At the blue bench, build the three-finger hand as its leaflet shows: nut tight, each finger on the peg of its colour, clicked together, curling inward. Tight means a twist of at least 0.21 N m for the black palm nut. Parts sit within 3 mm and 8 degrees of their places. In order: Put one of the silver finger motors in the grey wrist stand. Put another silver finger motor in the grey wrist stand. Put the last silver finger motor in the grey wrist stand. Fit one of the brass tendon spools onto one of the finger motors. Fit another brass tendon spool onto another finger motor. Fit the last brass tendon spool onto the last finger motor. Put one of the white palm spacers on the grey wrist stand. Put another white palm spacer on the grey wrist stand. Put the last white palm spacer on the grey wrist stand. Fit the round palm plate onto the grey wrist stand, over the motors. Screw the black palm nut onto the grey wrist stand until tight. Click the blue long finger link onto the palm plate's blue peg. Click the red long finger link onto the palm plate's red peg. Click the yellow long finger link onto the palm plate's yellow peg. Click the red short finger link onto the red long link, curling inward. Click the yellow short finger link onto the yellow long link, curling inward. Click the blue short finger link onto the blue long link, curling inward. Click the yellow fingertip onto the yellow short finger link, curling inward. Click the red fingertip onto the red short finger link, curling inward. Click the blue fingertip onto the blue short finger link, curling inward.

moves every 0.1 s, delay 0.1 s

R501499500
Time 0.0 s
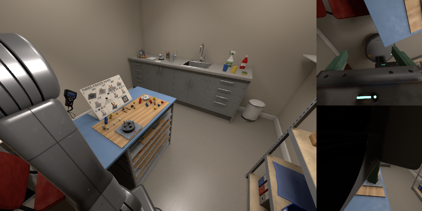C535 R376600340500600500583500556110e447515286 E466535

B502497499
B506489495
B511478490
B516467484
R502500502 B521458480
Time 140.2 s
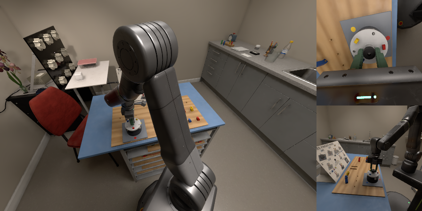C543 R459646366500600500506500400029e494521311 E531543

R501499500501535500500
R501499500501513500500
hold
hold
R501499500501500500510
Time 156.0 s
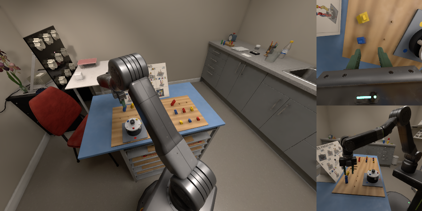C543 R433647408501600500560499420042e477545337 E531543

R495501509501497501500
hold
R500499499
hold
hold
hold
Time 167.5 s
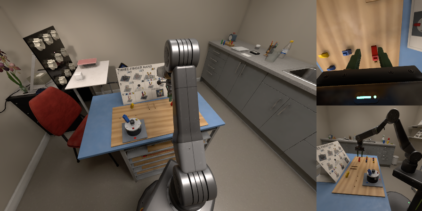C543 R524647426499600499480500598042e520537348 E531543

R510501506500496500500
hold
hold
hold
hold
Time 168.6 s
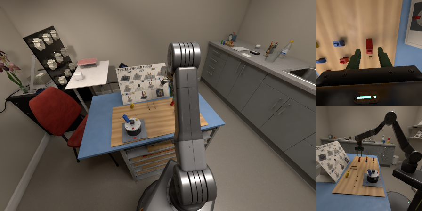C543 R529648429500600500474500597042e522540352 E531543

R503524499
R502533499500501500500
R500533499
R500528498
R500519498
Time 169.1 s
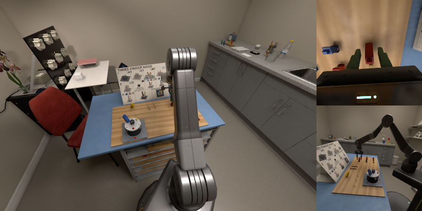C543 R530662429500600499475501597042e522545357 E531543

R500510498
hold
hold
R501498499501500500460
R501499499501500500460
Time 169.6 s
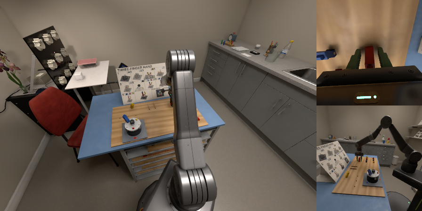C543 R530666429500600500475500597042e521548359 E531543

R500499499500500500460
R500499499500500500473
hold
hold
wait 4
R499485498500501500500
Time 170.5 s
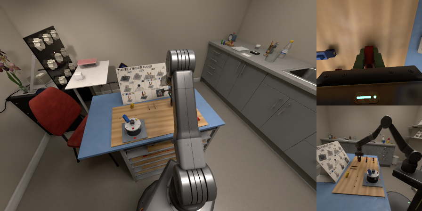C543 R530666429500600500475500597020e521547359 E531543

R496472494500503500500
R485467482500508500500
R474473471500513500500
R468480464500517500500
R466486461500519500500
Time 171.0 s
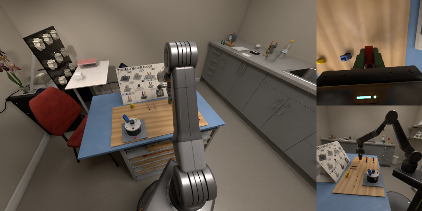C543 R522654421500600501489499599020e519538350 E531543

R465489460499521500500
R464489460499523500500
R465489461500525500500
R465489460500526500500
R465489460500526501500
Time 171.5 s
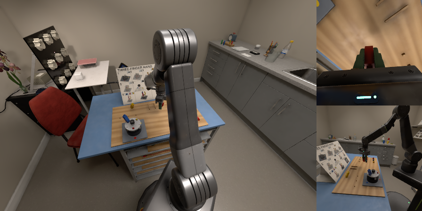C543 R503648400501600500531499595020e511527334 E531543

R465489461500527501500
R465489461500527500500
R464489461500526500500
R464489461500526501500
R465489461499525501500
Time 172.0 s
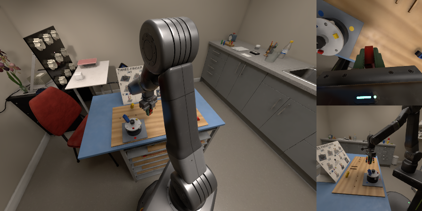C543 R484642379501600501572499569020e506520317 E531543

R465490461499523501500
R465491461500522500500
R467495463500520500500
R471500468500517501500
R481508479499512501500
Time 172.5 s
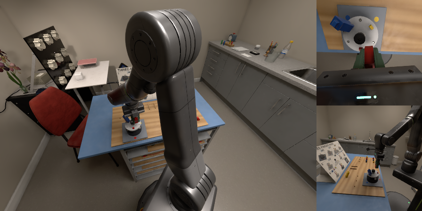C543 R465639359501600501594499535020e503517304 E531543

R492513490499508501500
R498510498
hold
hold
hold
hold
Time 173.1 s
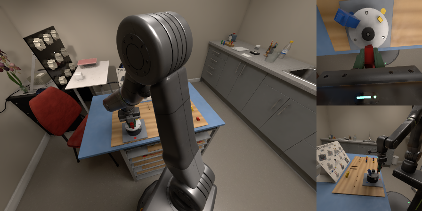C543 R461643355500600500597500525020e499517303 E531543

hold
R501500500
hold
R502500500
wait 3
R501502500
R502504500
R502505500
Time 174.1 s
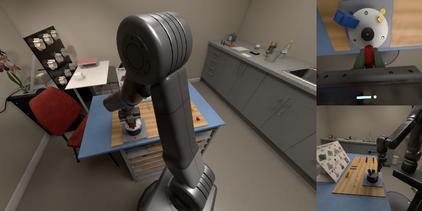C543 R461643356500600500597500525020e499518304 E531543

R502504500
R501505500
R501505500
R501505499
R501505499
